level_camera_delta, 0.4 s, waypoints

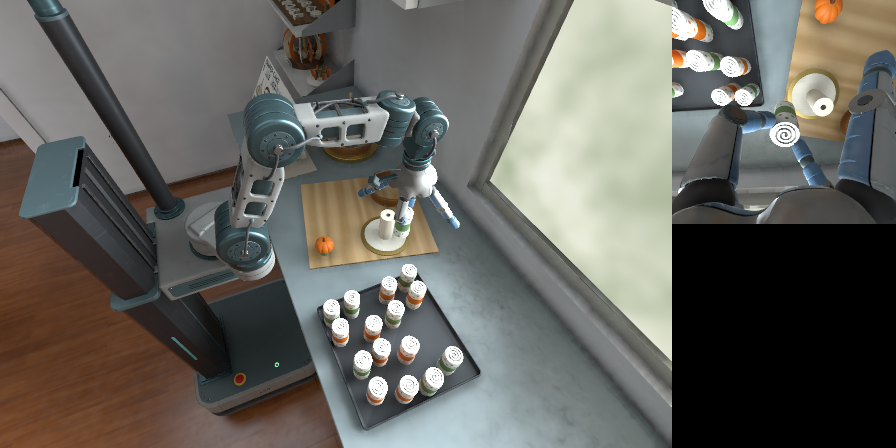R 166 640 556, 1 100 0, 45 0 89, 39, tips 0 -28 157, 121 0 141, 0 30 157, -121 0 141. Base. Camera 1683, -1 78 63, 100 2 0

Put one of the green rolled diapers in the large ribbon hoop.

R449499641500501501485t500502500i500500500m500497499r500500500
